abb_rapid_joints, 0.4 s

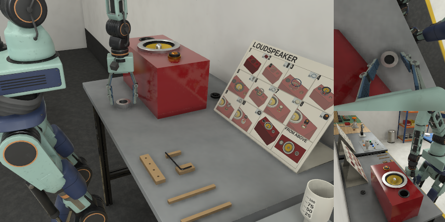R joints -12 41 1 138 -13 1 -47, 323 68 31, 0 0 -100, -95 30 0, 76. Torso joints 396. Base. Camera 16 -979 549, 38 80 -47, 90 -43 0
MoveAbsJ [-12.5,40.9,0.5,138.2,-12.9,1.0,-46.9], vmax, fine, tool0;
g_MoveTo 76.3;
Set_torso [395.7];
Set_base [0.0,0.0,0.0];

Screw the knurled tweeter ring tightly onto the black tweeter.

MoveAbsJ [-12.8,41.6,0.3,138.1,-12.9,0.4,-46.8], vmax, fine, tool0;
Set_base [-0.1,-0.2,0.0];
